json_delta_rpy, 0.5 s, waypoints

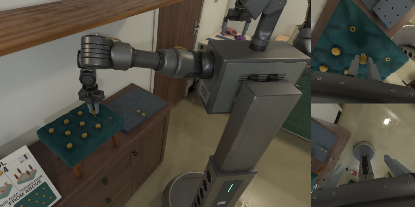R 380 -70 581, 0 0 -100, 0 -100 0, 110. L 154 687 262, 0 0 -100, -31 -95 0, 22. Base. Camera -652 525 970, 76 -14 -64, -14 -99 6

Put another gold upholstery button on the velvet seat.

{"right": {"position": {"x": 0.2, "y": -0.1, "z": -0.1}}, "left": {"position": {"x": -0.3, "y": -0.2, "z": -12.7}, "grip": 0.00}}
